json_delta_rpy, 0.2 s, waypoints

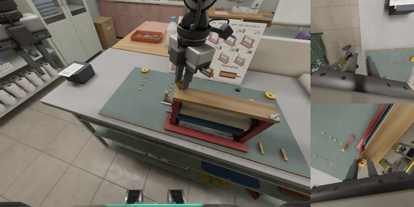R 391 -83 1084, 0 0 -100, -88 -47 0, 25. L 419 330 1119, 0 0 -100, 82 -57 0, 26. Base. Head 0 50. Camera 117 0 1309, 64 0 -77, 0 -100 0

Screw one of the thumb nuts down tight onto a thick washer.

{"right": {"position": {"x": 0.0, "y": 0.0, "z": -1.0}, "rotation": {"roll": 0.0, "pitch": 0.0, "yaw": -28.0}, "grip": 0.00}, "left": {"position": {"x": 0.2, "y": 0.3, "z": -0.3}, "rotation": {"roll": -0.4, "pitch": 0.0, "yaw": -0.2}}}
